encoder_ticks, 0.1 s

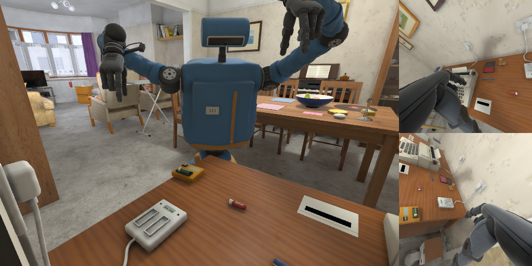R joints 51 121 -17 130 107 -59 30, 415 -409 1017, 0 0 -100, 100 0 0, 71, tips 17 -13 122, 29 105 124, 6 44 78, -13 40 68. L joints 137 24 -81 88 87 -97 63, 571 90 1146, 0 0 -100, -100 0 0, 71, tips 17 13 122, 29 -105 124, 6 -44 75, -13 -40 67. Torso joints 201. Camera 1079 -221 1108, -94 11 -33, 12 99 -1
2633,3430,1851,3527,3264,1377,2390,71,17,-13,122,29,105,124,6,44,78,-13,40,68,3606,2327,1126,3048,3034,939,2764,71,17,13,122,29,-105,124,6,-44,75,-13,-40,67,201

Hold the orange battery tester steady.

2652,3418,1831,3525,3272,1383,2368,64,17,-7,124,28,94,126,6,44,75,-13,40,67,3603,2328,1129,3052,3036,943,2765,71,17,13,122,29,-105,123,6,-44,75,-13,-40,67,201
